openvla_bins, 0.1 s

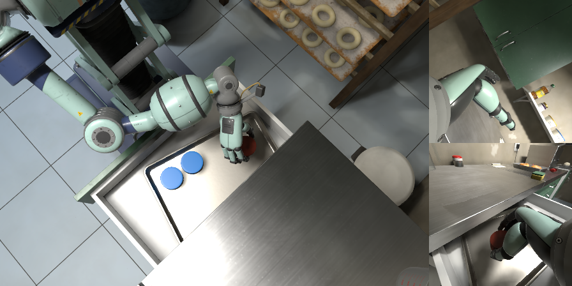R 92 10 1033, 43 32 84, -30 93 -20, 51, tips 15 13 125, 21 79 126, 4 80 125, -13 75 121. L 155 -287 659, -5 93 -37, -100 -5 1, 96, tips 15 12 123, 21 -106 124, 4 -106 125, -13 -107 122. Camera 1105, 0 -22 -98

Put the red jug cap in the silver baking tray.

130 132 140 129 129 130 130 128 128 128 128 128 128 128 128 128 128 128 128 128 128 128 128 128 128 255 128 128 128 128 128 128 128 128 128 128 128 128
